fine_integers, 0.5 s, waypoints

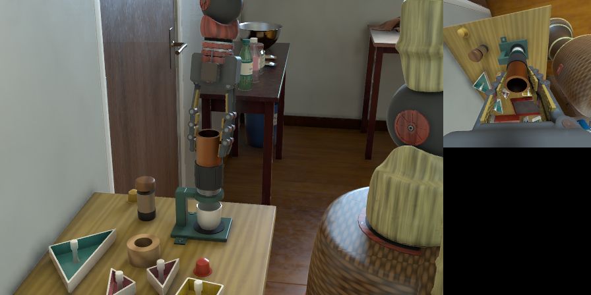R 445 -102 202, 0 23 -97, -99 -10 -3, 50. Camera 24 895 646, 34 -86 -39, -93 -37 0
44508,-10214,20175,-21958,19798,2296,5031

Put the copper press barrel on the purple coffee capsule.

44439,-10128,19724,-21957,19793,2291,4045
